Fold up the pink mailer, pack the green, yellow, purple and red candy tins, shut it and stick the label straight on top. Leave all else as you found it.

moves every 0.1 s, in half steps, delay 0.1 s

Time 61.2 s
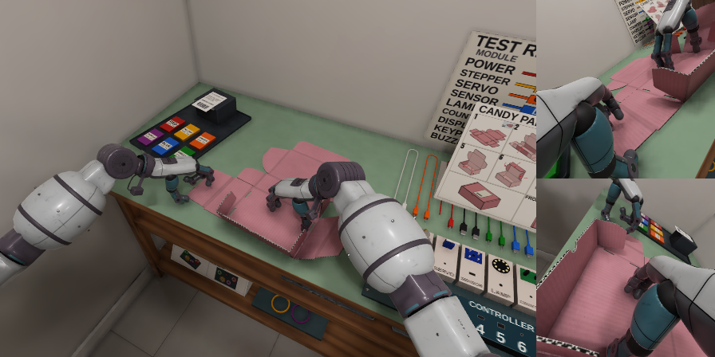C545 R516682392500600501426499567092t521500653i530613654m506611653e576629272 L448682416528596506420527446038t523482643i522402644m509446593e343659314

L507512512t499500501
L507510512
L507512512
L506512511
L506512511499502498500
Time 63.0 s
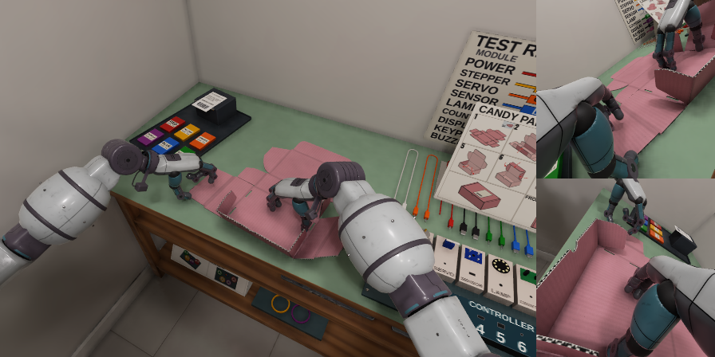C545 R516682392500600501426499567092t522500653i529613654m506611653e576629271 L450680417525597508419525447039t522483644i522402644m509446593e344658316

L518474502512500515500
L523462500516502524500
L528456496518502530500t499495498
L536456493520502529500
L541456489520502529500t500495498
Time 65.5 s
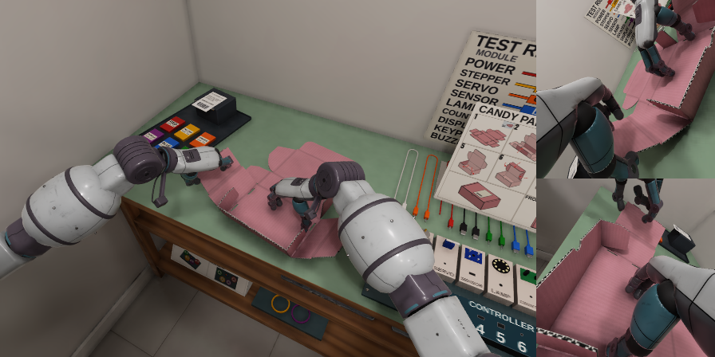C545 R517682393500600501427499569092t523501653i528614654m505612653e576628271 L463659413500587549410522462040t523484644i522402644m509446593e348656324

L581468461512502521500t498494498
L584480462512502521500t498494498
L584492462514500520500
L570500469510500515500t498494498
L543500488505500509500
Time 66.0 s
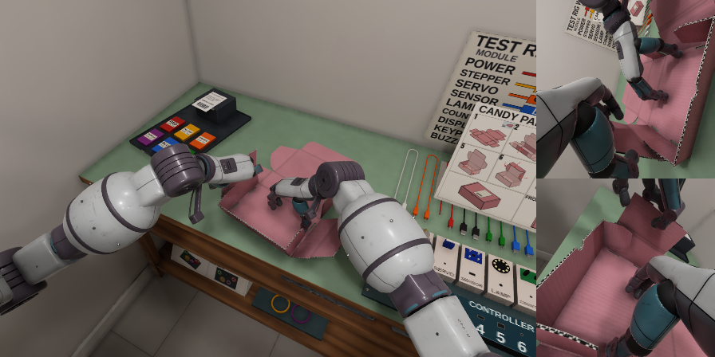C545 R517682393501600501427500569092t523502653i528615654m505612653e576628272 L482654400485580559407510463039t524483644i522402644m509446593e368660329

hold
L508502510500502500500
Lt496493497
Lt495493497
L496502519497504499500
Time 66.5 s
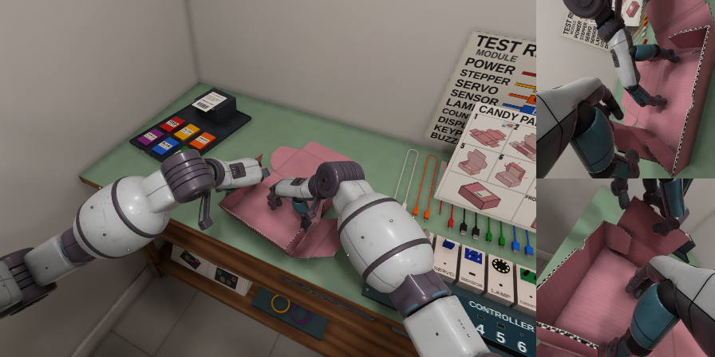C545 R517682393501600501427500569092t523502653i528615654m505612653e576628272 L483654400484579559407509464039t524483643i522402644m509446593e370661330

L471502543493514492500
L444506560490518485500
L425516562487512482500t495495498
L426518547487504482500
L436504522488502485500t497498499
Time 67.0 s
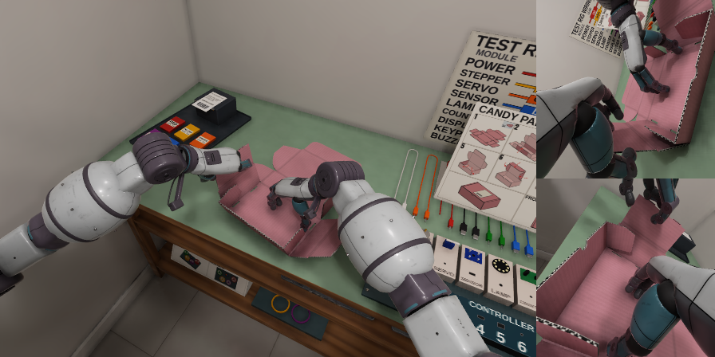C545 R517682393501600501427500569091t523502653i528615654m505612653e576628271 L468656410500585553406518471034t519478641i522401644m509446593e349653328

L454482509490504491500t500501500e447474495
L484454521489510493500t503504502e479466529
L510446539483518496500t504504502e505458558
L525462555478524493500t503503502e518456566
L528482562477526491500
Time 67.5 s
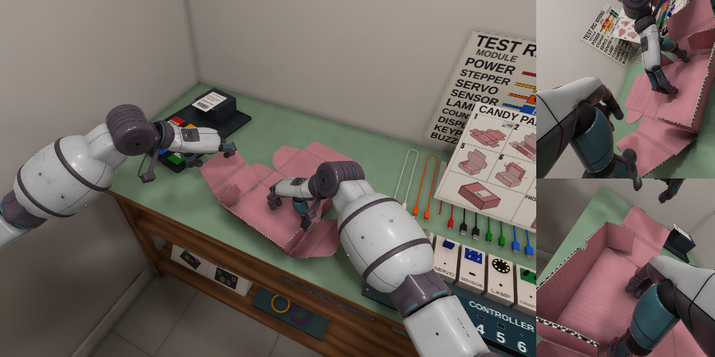C545 R517682393501600501427500568091t523502653i528615654m505613653e576628272 L465645416513590541404522480037t522481643i522401644m509446593e344643337

L526488563477526491500
L528488562476528492500
L530488563476528492500
L530492563478528491500
L532498561478528491500
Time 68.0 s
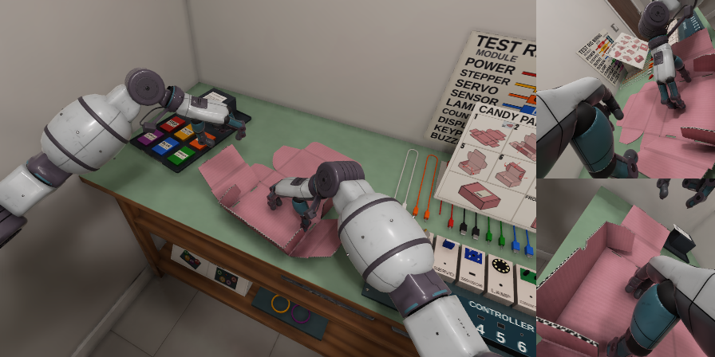C545 R517682393501600501427500568091t523502653i528615654m505613653e576628272 L472641430527595516404528501038t522482643i522402644m509446593e358636352

L533504558478528491500
L535518553479528495500
L539536545480530499500
L545560534484530502500
L547578527486530503500
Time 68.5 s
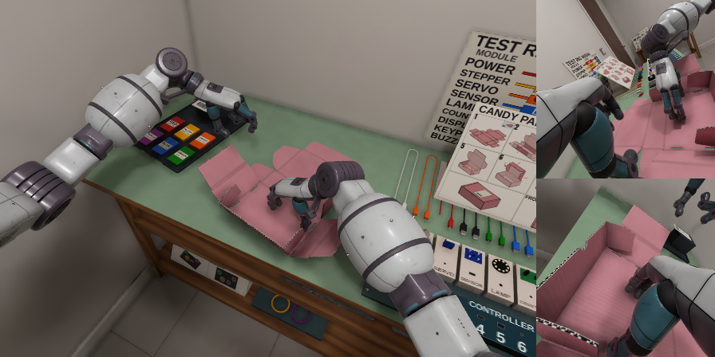C545 R517682393501600501427500568091t523502653i528615654m505612653e576628272 L482647441533594489409535522038t522482643i522402644m509446593e384627365

L544584520487528505500
L540580515489524506500
L532576511494520507500
L525572510496514506500
L519566510498510505500
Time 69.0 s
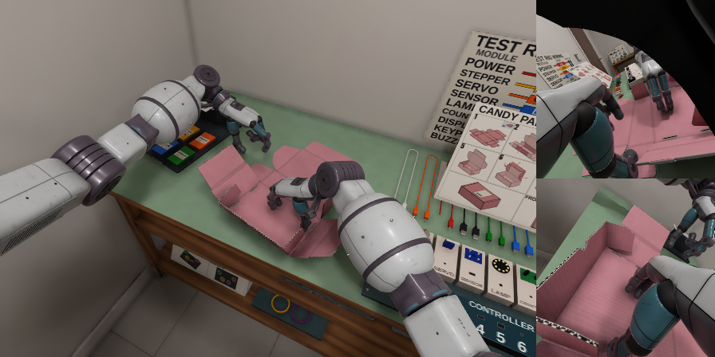C545 R517682393501600501427500568091t523502653i528615654m505613653e576628272 L491666443527592473415536538038t522482643i522402644m509446593e412615372

L511564507500506504500
L505556507
L500542506e567436507
L502518506e543454505
Le513484501
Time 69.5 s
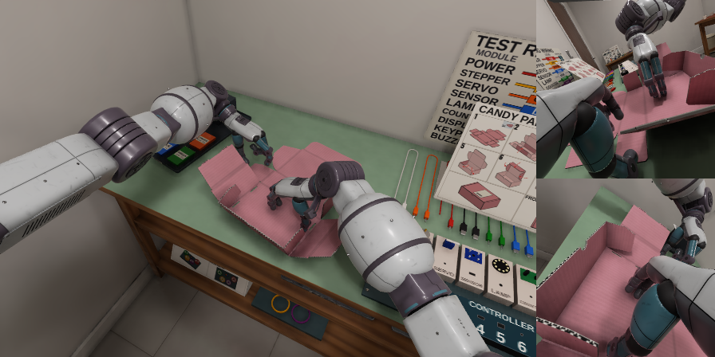C545 R517682393501600501427500568091t523502653i528615654m505613653e576628272 L491676443526593472415535540038t522482643i522401644m509446593e429601374

Le503498501
hold
hold
Le507494502
R500558489 L501508504 B501500500
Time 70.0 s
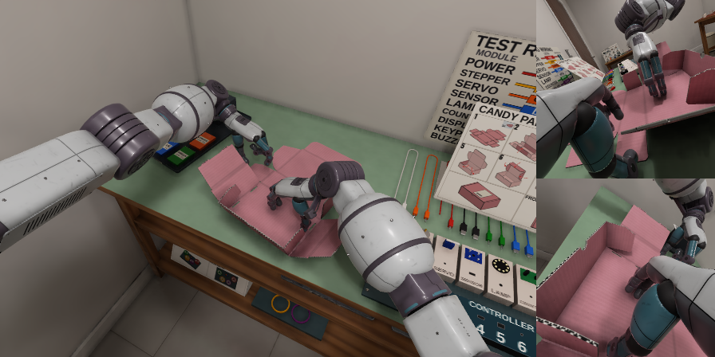C545 R517682393501600501427500568091t523502653i528615654m505613653e576628272 L491676443525593473415535540038t522482643i522402644m509446593e430600374

R498558488 L499508503 B502499500
R498558488 B502499500
R499558487
B501500500
hold
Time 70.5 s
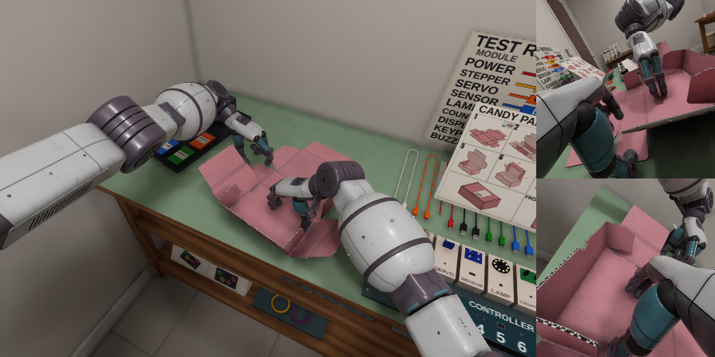C545 R517682393501600501427500568091t523502653i528615654m505612653e576629272 L491677443525593473415535540038t522482643i522402644m509446593e433597375

hold
hold
hold
R498558488 L502506506 B502499500
R494558483 B505498500
R488558481 B508497500
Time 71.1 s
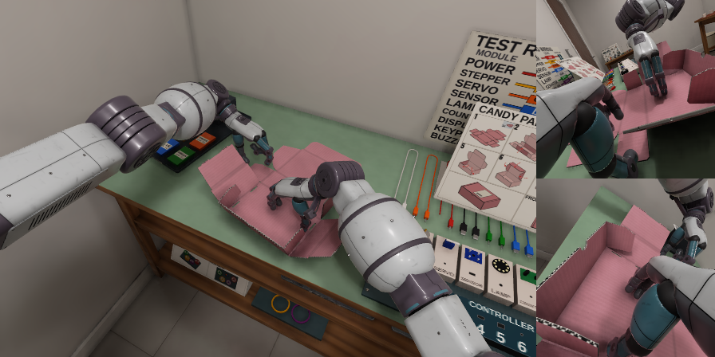C545 R517682393501600501427500569091t523502653i528615654m505612653e577629272 L492676444525593473415535540038t522482643i522402644m509446593e434597375

R485558478 B510496500
R482558475 B511496500
R481558473 B512495500
R481558473 B513495500
R481558473 B513495500
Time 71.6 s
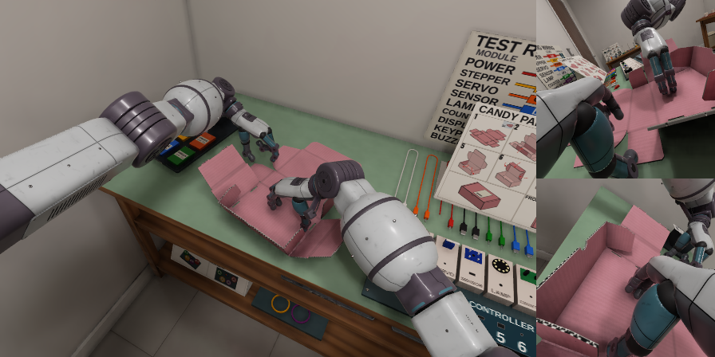C545 R517682393501600501427499568091t523502653i528614654m505612653e583630274 L497676449525593473415535540038t522482643i522402644m509446593e439597380

R482558475 B512495500
R485558478 B511496500
R490558480 B508497500
R494558485 B505498500
R498558488
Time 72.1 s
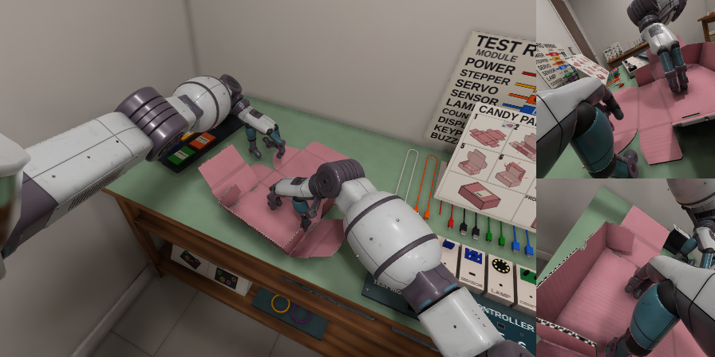C545 R517682393500600501427499568091t524501653i529614654m505612653e587631276 L502677452525593473415535540038t522482643i522402644m509446593e443597383

hold
hold
hold
hold
L500508506
L497510508
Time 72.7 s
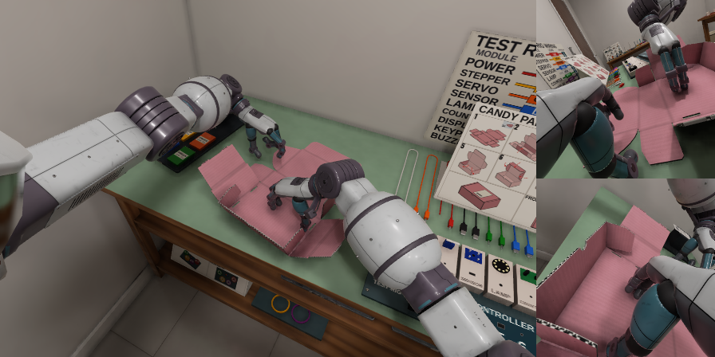C545 R517682393500600501427499568091t523501653i528614654m505612653e587631276 L501676452525593473415535540038t522482643i522401644m509446593e443597384

L495510508e461542498
L492510507e449554496
L486510503499500498500e447554496
L485508499e447556495
L483508496497502499500e443552490
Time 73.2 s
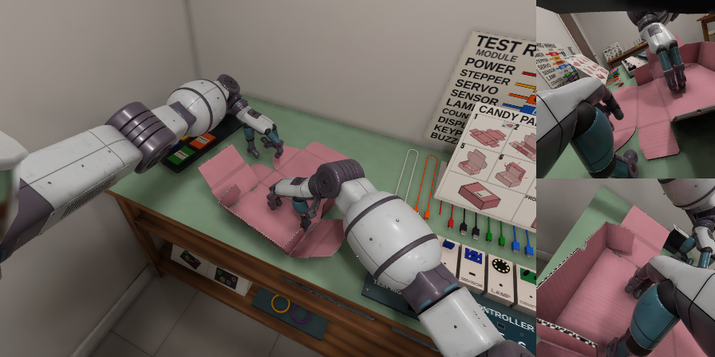C545 R517682393500600501427499568091t523501653i528614654m505611653e587631276 L499677452525593473415534540038t522482643i522402644m509446593e430609382

L480506493e444550489
L481504488498502501500e446546486
R501556491 L482500487e452538486
L484502487
L488504490498500501500
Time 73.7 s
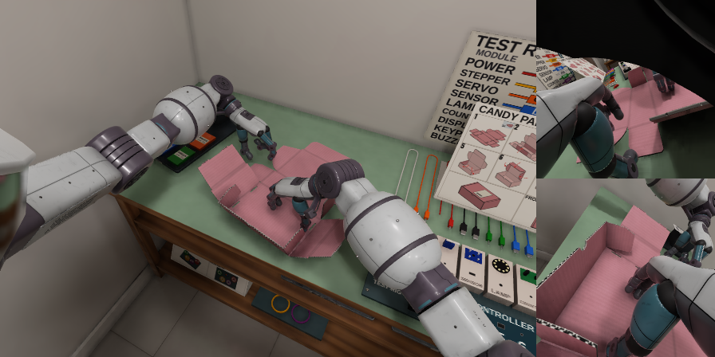C545 R517682393500600501427499568091t523501653i528614654m505612653e587632276 L493676448524593472416534541038t522482643i522402644m509446593e416621379

L492504495
hold
hold
hold
L502510506
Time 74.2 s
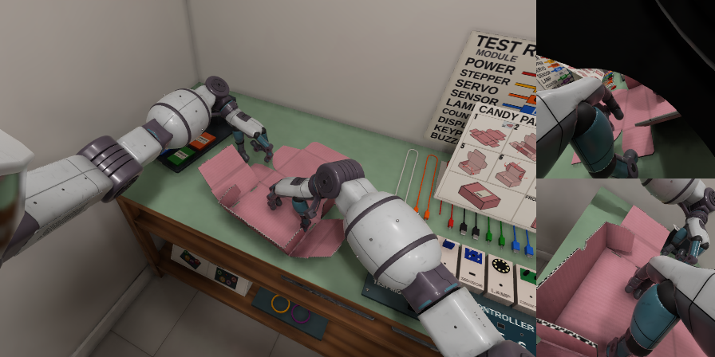C545 R517682393500600501427499568091t523501653i528614654m505612653e587632276 L491676447524593472415534541038t522482643i522402644m509446593e414623378

L501522504500502500500
L503534503
L503534503
L504524505
L503516503
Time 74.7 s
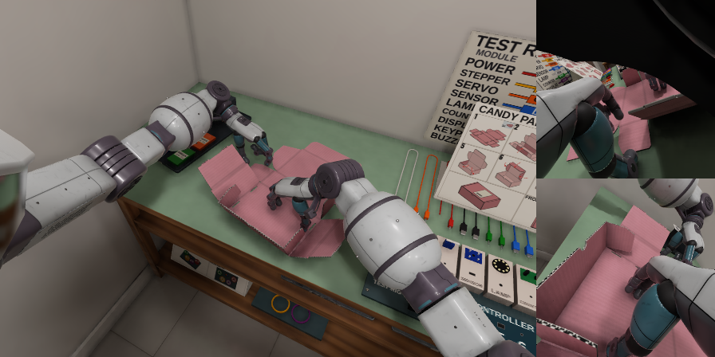C545 R517682393500600501427499568091t523501653i528614654m505612653e587632276 L491681446524593472416534542038t522482643i522402644m509446593e416623378

Lt500501500
L506514500
L510512498
L511512496
L509512496t500501501
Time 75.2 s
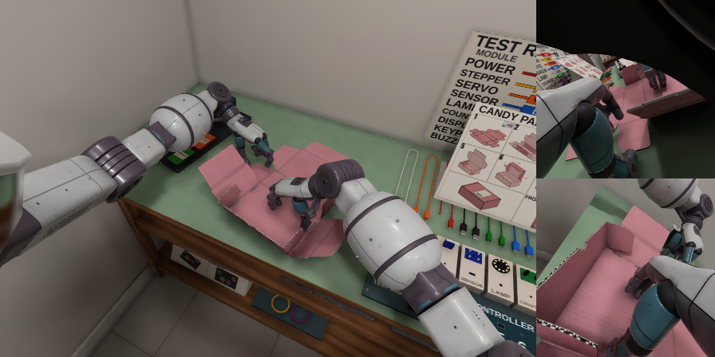C545 R517682393500600501427499568091t523501653i528614654m505612653e587632276 L492681446523593473416533542038t523482643i522402644m509446593e416624377

L510512498
L512512498497500499500t500502501
L511512496
L510512498
L510512498
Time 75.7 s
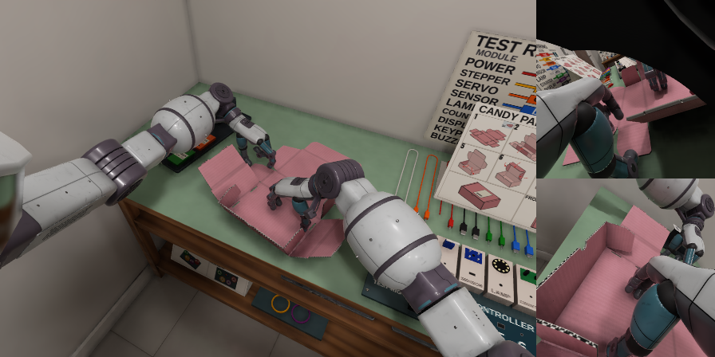C545 R517682393500600501427499568091t523501653i528614654m505612653e587632276 L494681444523593473416533542039t522483643i522402644m509446593e416625377

L510512498
L510514498t500499500
hold
L508514499t501498500
Lt501497500
hold
Lt501496499
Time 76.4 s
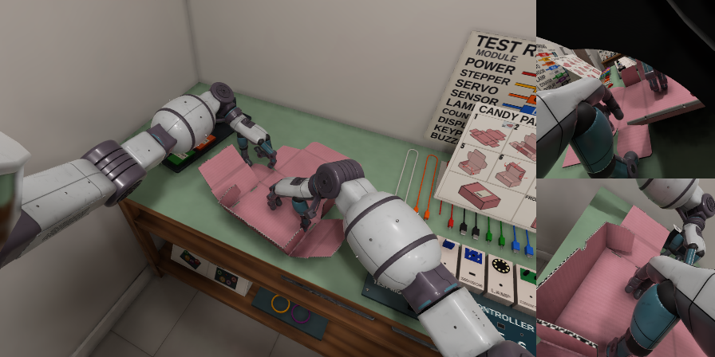C545 R516682393500600501427499568091t523501653i528614654m505611653e587632276 L494680444522594473416533543040t522484644i522402644m509446593e415625377

hold
L510514498
L512512498t501496499
L512510498
L512508498
L512504498t502495498
L510498498
L510490498
L513484495t502494497
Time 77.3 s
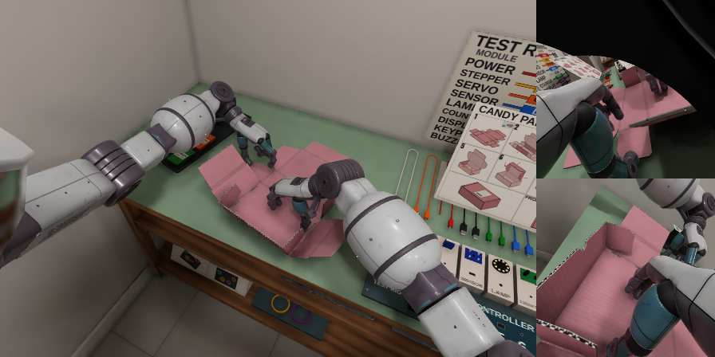C545 R516682393500600501427499568091t523501653i528613654m505611653e587632276 L494678444523593473416533543040t522484644i522402644m509446593e415625377

L518474491
L527466486
L538464477t502494498
L546470468
L552484463
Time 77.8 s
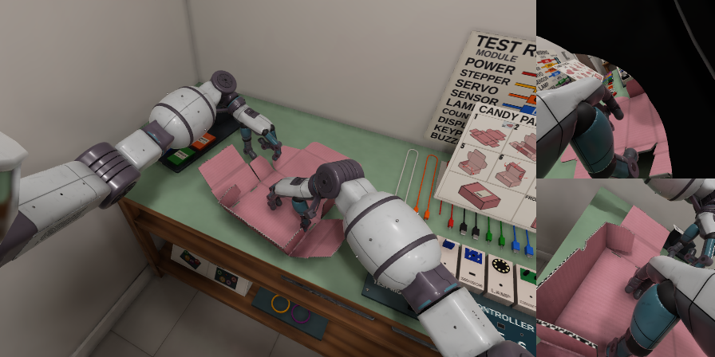C545 R516682393500600501427499568091t523501653i528614654m505611653e587632276 L500667439522594473416532543034t523478641i522402644m509446593e412627375

L554496462
R503556492 L552512463t500501501
L549522466t499502502
L546534470t499503502e513520484
L541546474t499503501e511518485
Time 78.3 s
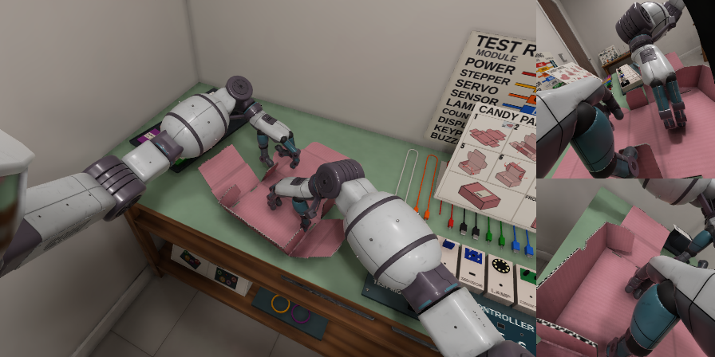C545 R517682393500600501427499568091t523501653i528614654m505612653e587632276 L513669429523593472416533542036t523479643i522401644m509446593e415633371

L535554478t499503501
L530554482
L518536491
Lt500501500
hold
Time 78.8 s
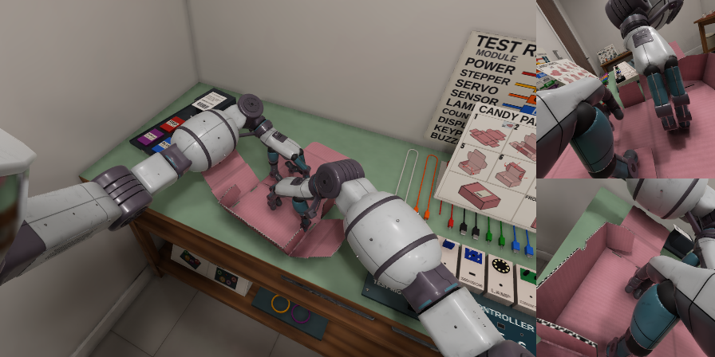C545 R517682393500600501427499568091t523501653i528614654m505612653e587632276 L519678424523593472416534542038t522482643i522402644m509446593e418637368

L502508506
hold
hold
hold
L487484518
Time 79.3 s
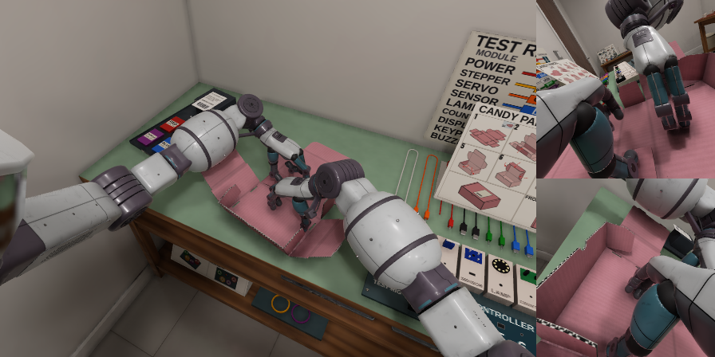C545 R517682393500600501427499568091t523501653i528614654m505612653e587631276 L519678424523593472416534542039t522483643i522402644m509446593e418637368

L471464530
L458466542
L452482544
L455484545
L459478543
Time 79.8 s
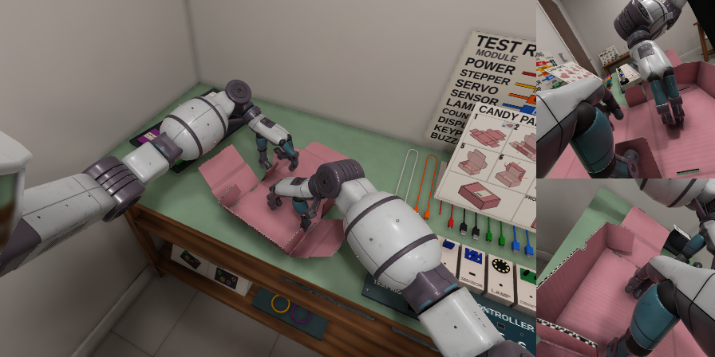C545 R517682393500600501427499568091t523501653i528614654m505612653e587632276 L508669433524593472416534542039t522483643i522402644m509446593e413631373

L470458533
L481440522
L492458514t500499500
hold
L504508505
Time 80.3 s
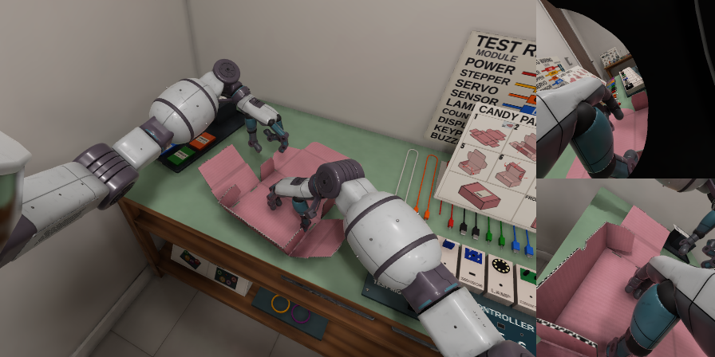C545 R517682393500600501427499568091t523501653i528614654m505612653e587631276 L502658437524593472416534542038t522482643i522402644m509446593e411627376

hold
hold
Lt500504503i500496504m500500505
L502506506t503513508i502486509m499493527
Lt499523509i504480509m497465552
Lt495524505i505478505m495435553
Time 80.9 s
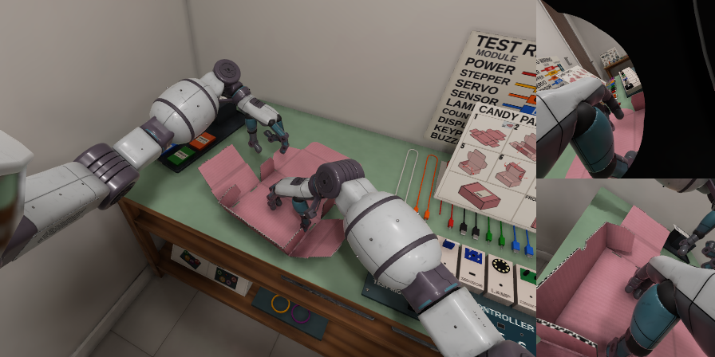C545 R517682393500600501427499568091t523501653i528614654m505612653e587632276 L502658437524593472416534542052t524490649i523391651m510444610e411627376

Lt498519501i506487502m495438533
Lm502461511
Li503496499m502480500
Lt500501500
hold
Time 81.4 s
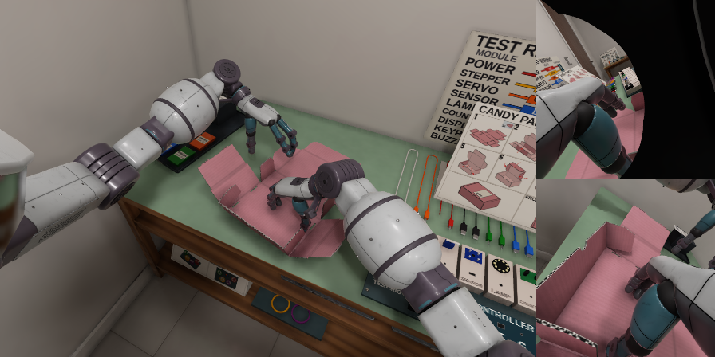C545 R517682393500600501427499568091t523501653i528614654m505612653e587632276 L502658437524593472416534542119t522514652i530374655m505374655e411627376

Li500496499m500498500
hold
L502506506501500502500t500499501i500499500m500503501
L503508507509504507500t500495501i500506500m500507500
L505512507518508514500t500492501i500510501m500510500
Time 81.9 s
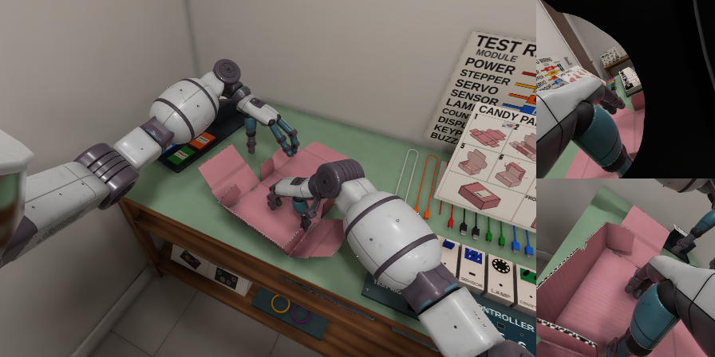C545 R517682393500600501427499568091t523501653i528614654m505612653e587632276 L502658437522594473416532543119t521513652i530372654m505371655e411626376

L505512507524510519500t500489501i500510500m500511500
L505514507524510519500t500488501i500509500m500511500
L505518509524510519500i500510500m500511500e495484510
L505526509522510517500t500496499i500511500m500511500
L503536507515508511500t500499498i500511500m500511500
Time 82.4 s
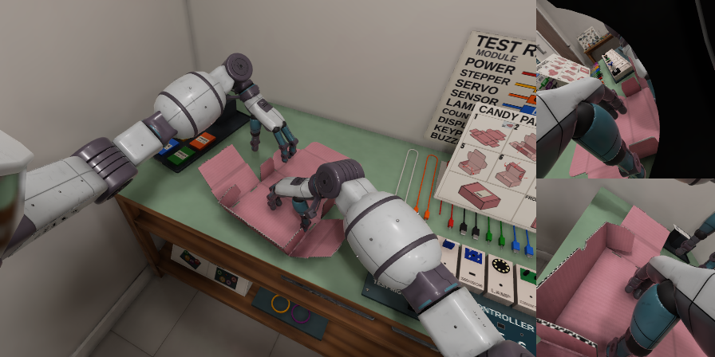C545 R517682393500600501427499568091t523501653i528614654m505612653e587632276 L502661439504600494417507555088t522497655i530389655m506389654e410623378

L502548506508504505500t500496499i500511500m500511500
L502552506503500503500t500492500i500511500m500511500
L502548506t500490500i500511500m500511500
L502532506t500489500i500505500m500505500
Lt500489500i500505500m500505500
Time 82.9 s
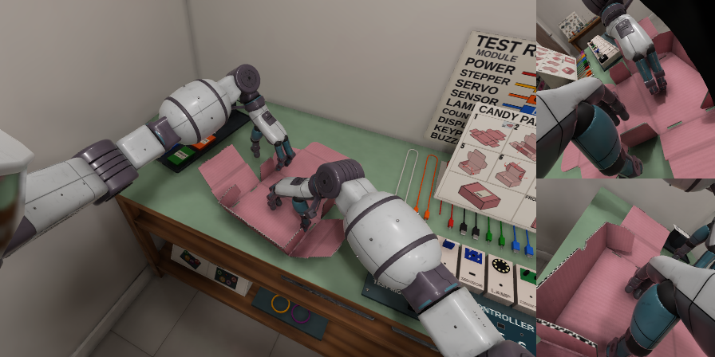C545 R517682393500600501427499568091t523501653i528614654m505612653e587632276 L502671440500600500418500557063t522489654i530406655m506406655e411626377

Lt500489500i500503500m500503500
Lt500489500i500505500m500505500
Lt500489500i500507500m500507500
Lt500489500m500509500
Lt500490500i500506500m500505500
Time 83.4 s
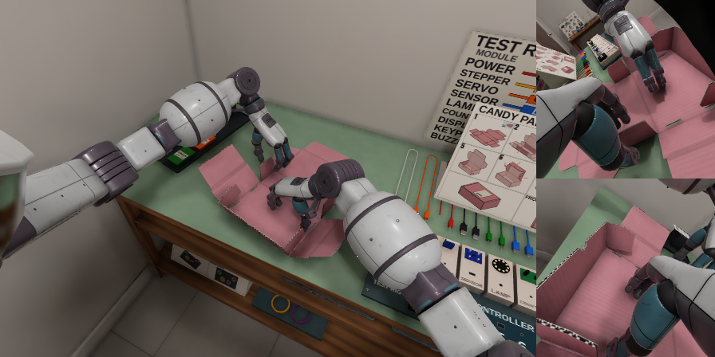C545 R517682393500600501427499568091t523501653i528614654m505612653e587632276 L502672440500600500418500557039t522473654i530413655m506413655e411626377

Lt500496500i500506500m500505500
Li500501500m500501500
Lt500494498i500505498m500504499
Lt500499500i500501500m500501500
Lt500496499i500504499
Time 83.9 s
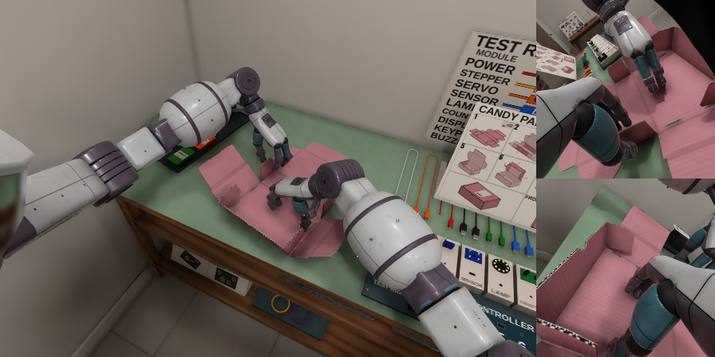C545 R517682393500600501427499568091t523501653i528614654m505612653e587632276 L502672440500600500418500557024t522464653i530420654m506419654e411626377

Lt501487497i500509498m500504499
Lt500499500i500501500m500503500
Lt499499501i500501501m500505500
Lt499502502i500499502m500504501
Li500503501m500504500
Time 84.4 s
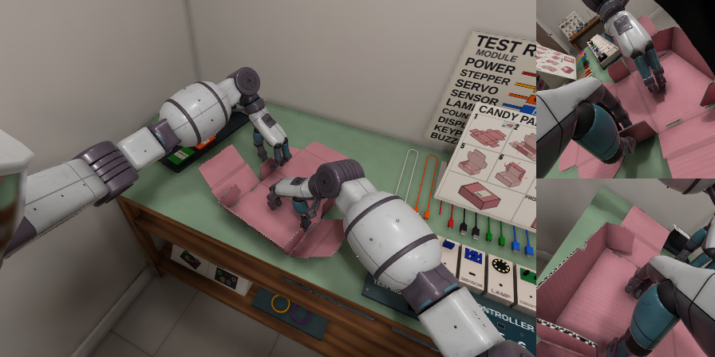C545 R517682393500600501427499568091t523501653i528614654m505612653e587632276 L502672440500600500418500557016t522460653i530423654m506424654e411626377

Lt500496500i500505500m500505500
Lt500495500i500506500m500505500
Lt500495500i500506500m500505500
Lt500496500i500506500m500505500
Lt500496500i500506500m500505500
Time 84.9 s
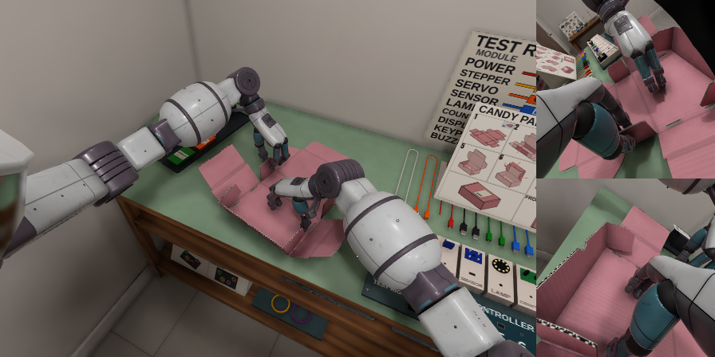C545 R517682393500600501427499568091t523501653i528614654m505612653e587632276 L502672440500600500418500557004t522455653i530431655m506431655e411626377

Lt500495498i500505498m500502499
Lt502480492i499512494m501506496
Lt504467485i499519490m501510494
L501504502t505464483i499522489m501512494
L490492491
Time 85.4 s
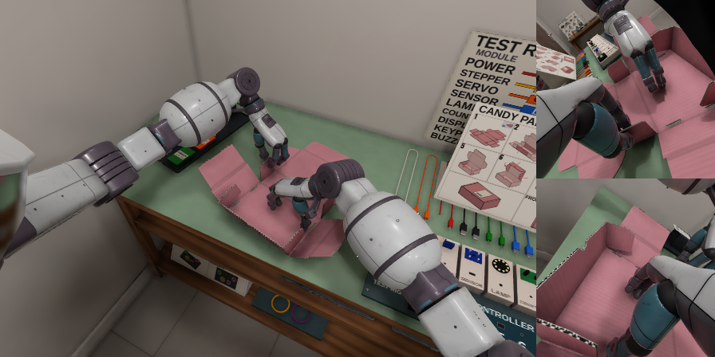C545 R517682393500600501427499568091t523501653i528614654m505612653e587632276 L502672439500600500418500557000t521451652i529435654m506432654e411626376

L478482476t505466484
L468482467
L467486463i498522489
R506554493497498499500 L466496461
L466504461
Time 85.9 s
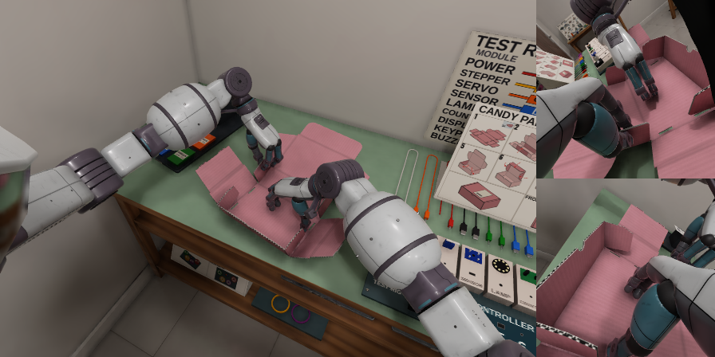C545 R516682393500600501426499567092t522501653i530613654m507612653e587632276 L495668431501600501418500557000t521451652i531435654m506434653e397631373

L468518461
L469530463
L473542469
L480548480t508466484
L491550493t507466484
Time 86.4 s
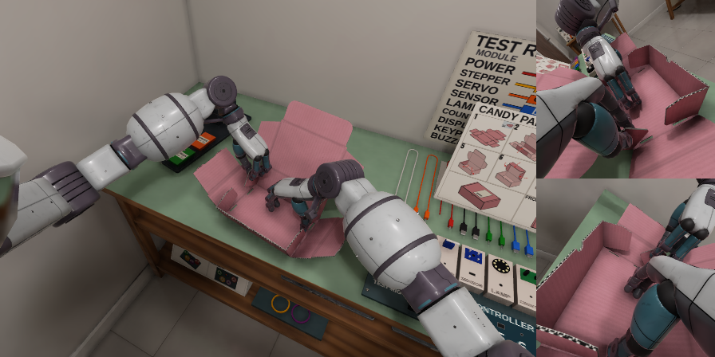C545 R516682392500600501425499566092t521501653i530614654m507612653e587631276 L488670421501600502418500557000t520451652i532435654m506434653e387635368

L499546503
L504534509
hold
R507556497
hold
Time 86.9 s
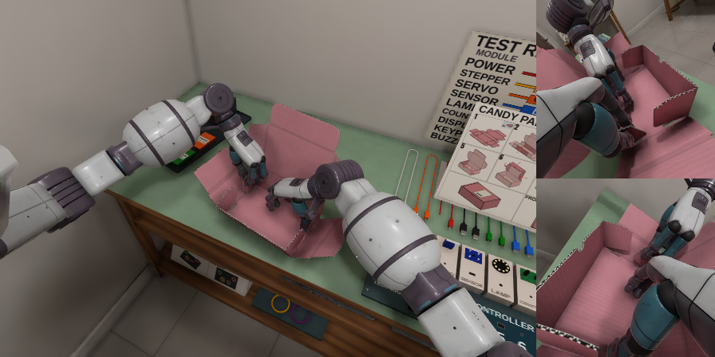C545 R516682392500600501426499567092t521502653i530614654m506613653e587632276 L486672420501600501418500558000t522451652i532435654m506433653e386636367

L504532511
R508558499 L502536506e497500499
L499538503
L496540501
L496540501
L500534504
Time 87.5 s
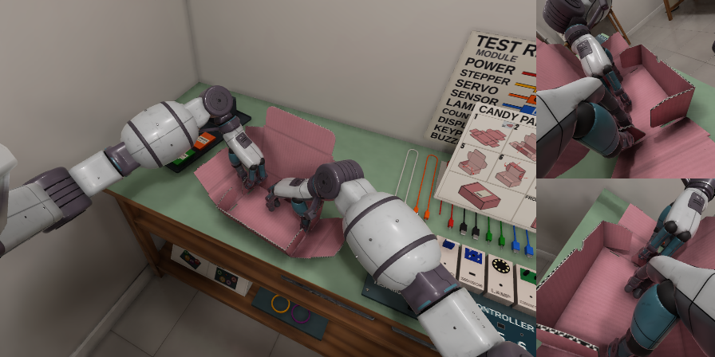C545 R516682392500600501426499567092t521502653i530614654m506613653e587631276 L485674418501600501418500558000t522451652i532435654m506434653e384636366

hold
hold
R507520497 L504528509
R507482497 L504530509
R505440502 L503530507
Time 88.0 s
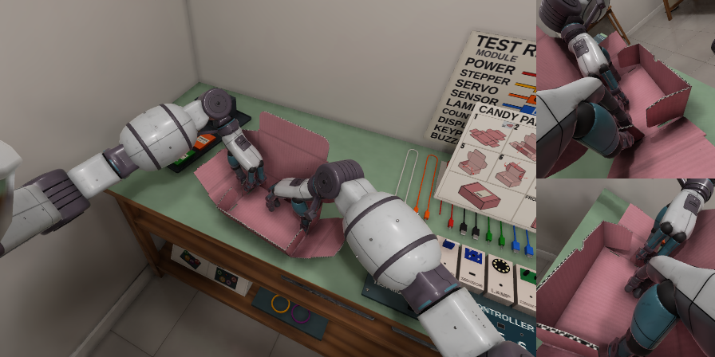C545 R516682392500600500426500567089t521505653i530613654m506614654e588631276 L485675418501600501418501558000t522451652i532434654m506433653e383637366

R504404505t500502500i500497500m500493500 L502532506
R509400495501500502500t501515501i500489501m500490500 L499532503
R517408483502500506500t501529499i500481500m500486499e533464485
R534424466506500511500t500499500i500499500m500500501e544472451
R547438448510500515500t499493499i500502499m500501500
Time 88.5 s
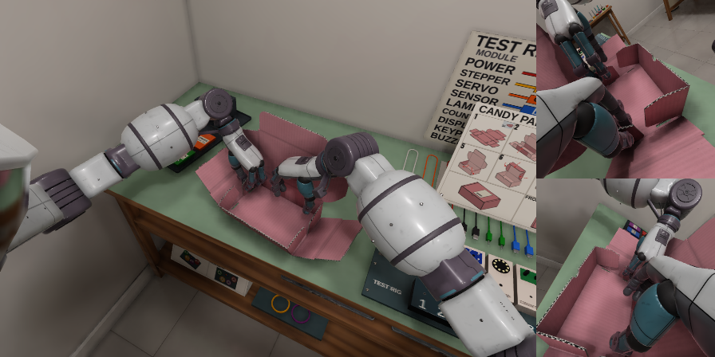C545 R519656389498600503426497567057t522523654i530599655m506602654e596622272 L486676419502600501418501558000t522451652i532434654m506433653e383637366

R559452435513500518500t499490500i500503500m500499501
R567468428516500520500t500503500i500494500m500492500
R570478426517502521500t500509500i500490500m500489500
R571484428515502522500t500511500i500489500m500489500
R574500431513500518500t500511500i500489500m500489500
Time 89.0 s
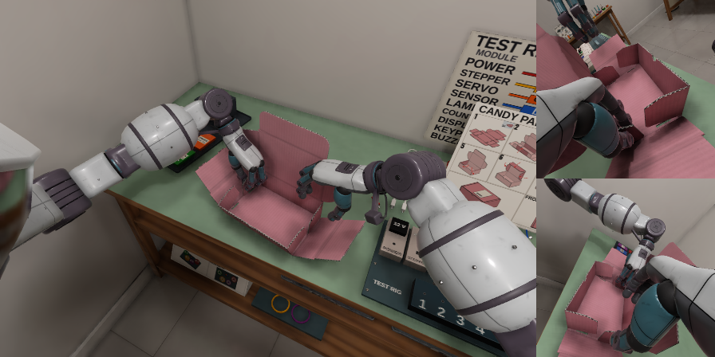C545 R535644370482597518429474565058t521518654i530596655m506596655e607619240 L486676419502600501418501558000t521451652i532435654m506433653e383637366

R578520434510500515500t500510500i500489500m500489500
R580538440509500514500t500509500i500495500m500495500e510484396
R578550447506500511500t500503500i500495500m500496500
R565564458505500507500t500504500
R547576472504500505500t501511497i500491498m500495498
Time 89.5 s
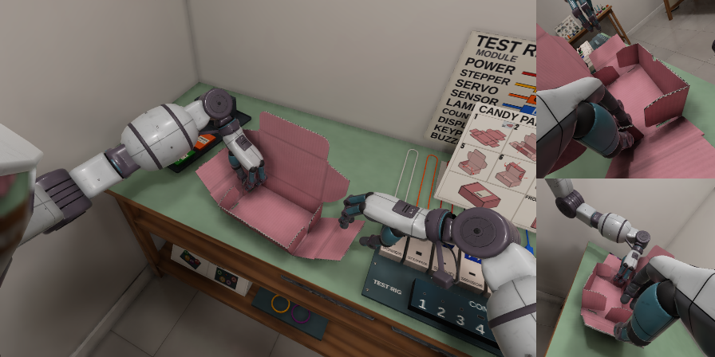C545 R555650353470591528433459562034t521530654i530585655m506585655e609617213 L486676419502600501418501558000t521451652i532435654m506433653e383637366

R525586486t500502500i500499500m500499500
R504582500t500501500i501500500
R480548516498500501500t499494501i500506501m500504501
R464508529t500491500i500509500m500508500
R451486535t500488500i500513500m500512500e501504536
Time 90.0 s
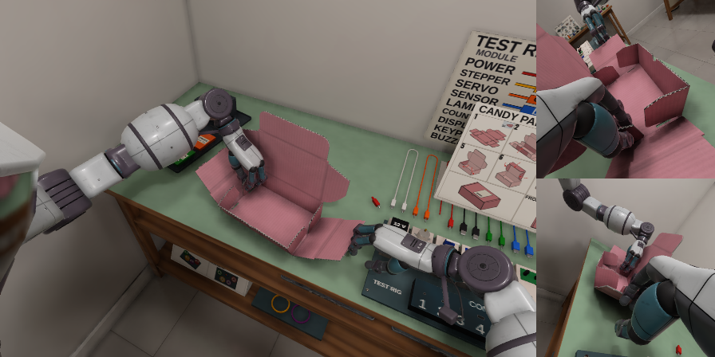C545 R557665352468590530434456561028t521533653i530580654m506582654e605624213 L486676419502600501418501557000t521451652i532435654m506433653e383637366

R442488544i500514501m500513501
R439490547i500510501m500510501
R438492545i500503500m500506501
R438496540497500497500i500499500
R434498536496500495500
